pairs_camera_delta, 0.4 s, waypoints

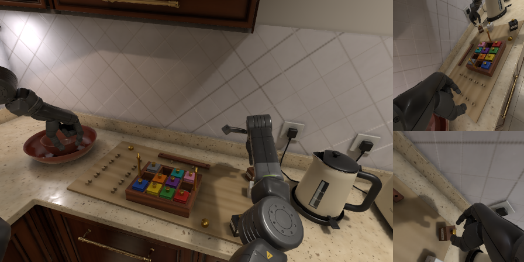R 218 110 798, 8 89 45, 24 -45 86, 15, tips 15 26 124, 15 68 126, 7 44 74, -10 40 66, -21 39 60. L -386 40 614, -8 87 48, -71 29 -64, 14, tips 15 -26 124, 15 -68 125, 7 -43 74, -10 -40 66, -22 -39 59. Base. Camera 588, 8 -87 -49

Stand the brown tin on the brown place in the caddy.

R: position x=+25 y=+20 z=+14 rotation rx=+0.2 ry=+1.9 rz=+0.3 grip=+1 thumb thumb_x=+0 thumb_y=+0 thumb_z=+0 index index_x=+0 index_y=+0 index_z=+0 middle middle_x=+0 middle_y=+0 middle_z=+0 ring ring_x=+0 ring_y=+0 ring_z=-1 little little_x=+0 little_y=+0 little_z=+0 | L: position x=+0 y=+0 z=+0 rotation rx=+0.0 ry=+0.0 rz=+0.0 grip=+1 thumb thumb_x=+0 thumb_y=+0 thumb_z=+0 index index_x=+0 index_y=+0 index_z=+0 middle middle_x=+0 middle_y=+0 middle_z=-1 ring ring_x=+0 ring_y=+0 ring_z=+0 little little_x=+0 little_y=+0 little_z=+0 | base forward=+0 left=+0 turn_left=+0.0
